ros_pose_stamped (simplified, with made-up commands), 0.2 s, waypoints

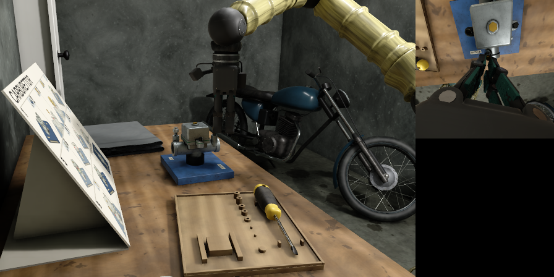R 636 -221 938, 1 0 -100, -14 -99 0, 8. Camera 746 655 1164, -8 -96 -28, -100 8 1
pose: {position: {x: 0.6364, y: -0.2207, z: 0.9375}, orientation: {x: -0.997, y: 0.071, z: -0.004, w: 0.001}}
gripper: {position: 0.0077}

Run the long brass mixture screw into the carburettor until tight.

pose: {position: {x: 0.6386, y: -0.2144, z: 0.9382}, orientation: {x: -0.976, y: 0.217, z: -0.004, w: 0.001}}
gripper: {position: 0.0179}
